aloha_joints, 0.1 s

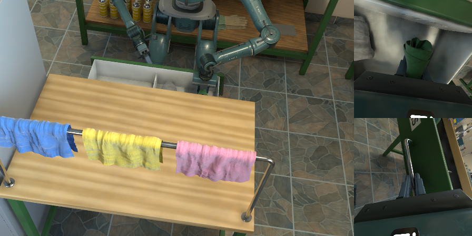R joints -38 36 -20 122 -142 11 -95, 283 -131 696, 68 57 -46, 56 0 83, 12. L joints 65 35 -91 98 66 -78 66, 428 132 717, 1 0 -100, 1 100 0, 25. Torso joints 335. Base. Camera 1755 58 2210, -61 -2 -79, -11 99 7
[1.126, 0.614, -1.587, 1.717, 1.154, -1.354, 1.144, 0.23, -0.662, 0.636, -0.352, 2.126, -2.485, 0.197, -1.652, 0.11, 0.335, 0.000, 0.000, 0.000]

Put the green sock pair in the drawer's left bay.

[1.119, 0.604, -1.590, 1.702, 1.146, -1.345, 1.139, 0.22, -0.662, 0.636, -0.352, 2.126, -2.485, 0.197, -1.652, 0.00, 0.335, 0.000, 0.000, 0.000]
